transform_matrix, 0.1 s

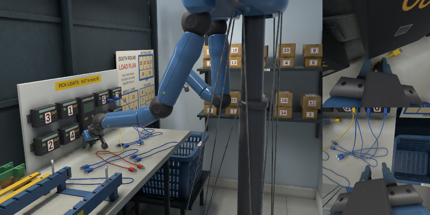R 400 -300 185, 49 13 -86, 25 -97 0, 34. L 681 81 20, 63 -40 -67, -53 -85 1, 30. Base. Camera -189 1410 495, 33 -93 -19, -94 -33 -3
right matrix: 0.837 0.254 0.485 0.400 0.219 -0.967 0.129 -0.300 0.502 -0.001 -0.865 0.185; gripper: 0.034
left matrix: 0.568 -0.532 0.628 0.681 -0.351 -0.846 -0.401 0.081 0.745 0.007 -0.667 0.020; gripper: 0.030
base: 0.000 0.000 0.000

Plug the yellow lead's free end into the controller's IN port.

right matrix: 0.836 0.254 0.486 0.399 0.219 -0.967 0.129 -0.300 0.503 -0.001 -0.865 0.186
left matrix: 0.567 -0.532 0.629 0.680 -0.351 -0.847 -0.400 0.082 0.745 0.006 -0.667 0.020
